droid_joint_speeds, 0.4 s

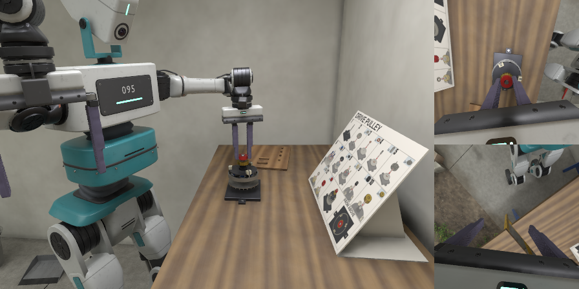R joints 138 75 -108 121 -64 109 -106, 320 -339 1101, 0 0 -100, 44 90 0, 128. L joints 81 56 -74 118 -90 100 6, 397 237 956, 0 0 -100, -82 -57 0, 32. Torso joints 363. Camera 765 -570 1273, -48 83 -30, 87 49 -5

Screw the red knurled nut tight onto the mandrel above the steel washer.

[0.00, 0.00, 0.00, -0.01, 0.01, 0.01, 0.00, 0.00, -0.02, -0.01, 0.04, 0.00, -0.01, 0.02, -2.17, 0.83, -0.003]
